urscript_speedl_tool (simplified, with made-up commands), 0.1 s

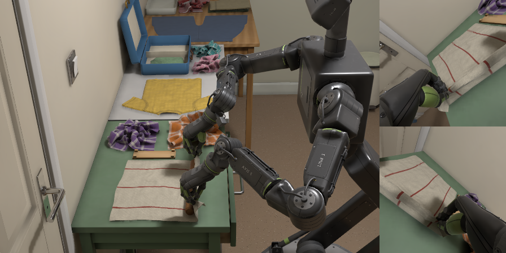R -12 978 1520, 0 100 0, -100 0 -3, 0, tips 14 39 125, 25 48 125, 6 51 126, -10 43 56, -22 42 51. L -17 982 1262, 0 100 -1, 100 0 -9, 0, tips 18 -43 124, 22 -56 124, 6 -49 126, -10 -43 56, -22 -42 51. Base. Camera 1828, -2 50 87, 100 3 0

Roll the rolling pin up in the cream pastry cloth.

right: speedl(in_tool([-0.014, 0.116, 0.045, 0.00, 0.00, 0.00]), a=5)
right: rq_move(255)
right: set_thumb([0.000, 0.000, 0.000])
right: set_index([0.000, 0.000, 0.000])
right: set_middle([0.000, 0.000, 0.000])
right: set_ring([0.000, 0.000, 0.000])
right: set_little([0.000, 0.000, 0.000])
left: speedl(in_tool([0.000, -0.111, 0.044, 0.00, 0.00, 0.00]), a=5)
left: rq_move(255)
left: set_thumb([0.000, 0.000, 0.000])
left: set_index([0.000, 0.000, 0.000])
left: set_middle([0.000, 0.000, 0.000])
left: set_ring([0.000, 0.000, 0.000])
left: set_little([0.000, 0.000, 0.000])
set_base([0.000, 0.000, 0.00])
